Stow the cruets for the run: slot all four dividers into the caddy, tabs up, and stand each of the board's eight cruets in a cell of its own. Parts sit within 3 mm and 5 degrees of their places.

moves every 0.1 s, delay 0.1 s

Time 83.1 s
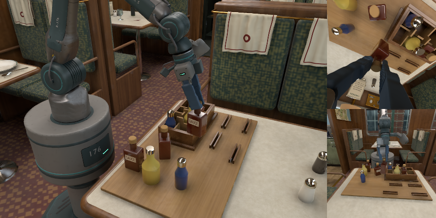C530 R530604438533594491525501597024e430497473

R483495537501488500500
R487501523501492501500
R493505511
R497504504500499500500
hold
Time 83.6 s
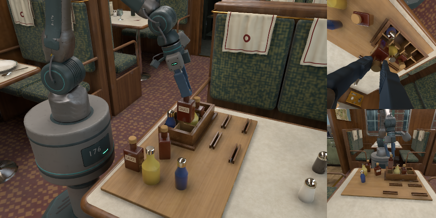C530 R523603455533594496508501600024e422495478

hold
hold
hold
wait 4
R498502500501500499500
R498507499502500499500
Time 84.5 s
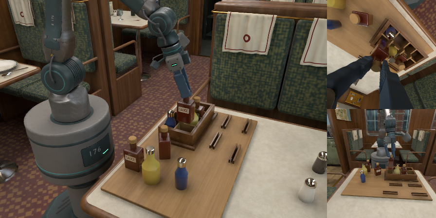C530 R523604455533594497508501600024e422495478

R498511499
R499514500
R499520501
R499524500
R499524500
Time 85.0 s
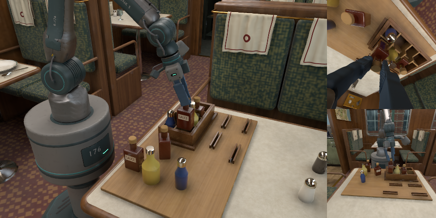C530 R523613455534594498507499600024e426496477

R498522500
R498518500
R499513500
R498507500
R498503500
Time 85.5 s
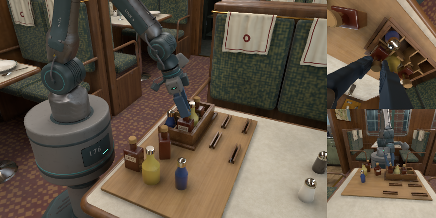C530 R523623455534594498507499600024e433497474

hold
hold
R499500500500500500510
R499500500500500500506
hold
hold
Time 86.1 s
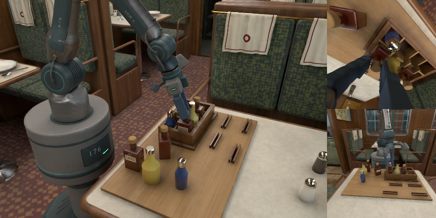C530 R523624455534594498507499600030e434498474

R499494501
R499484501
R499472500
R498464499500501500500
R498465489500504500500
